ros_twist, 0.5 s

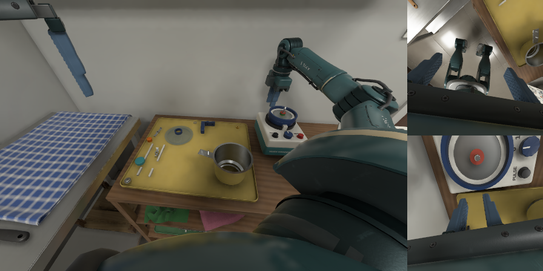R 409 -628 982, 0 0 -100, -84 55 0, 28. L 351 33 1225, 0 0 -100, 0 -100 0, 110. Base. Head -35 42. Camera 98 -48 1310, 61 -43 -67, -57 -82 0

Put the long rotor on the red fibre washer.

right_twist: {linear: {x: 0.137, y: 0.118, z: -0.166}, angular: {x: -0.01, y: -0.01, z: 1.06}}
right_gripper: {position: 0.028}
left_twist: {linear: {x: 0.000, y: 0.000, z: 0.000}, angular: {x: 0.00, y: 0.00, z: 0.00}}
left_gripper: {position: 0.110}
cmd_vel: {linear: {x: 0.000, y: 0.000}, angular: {z: 0.000}}
head: {pan: 0.00, tilt: 0.00}
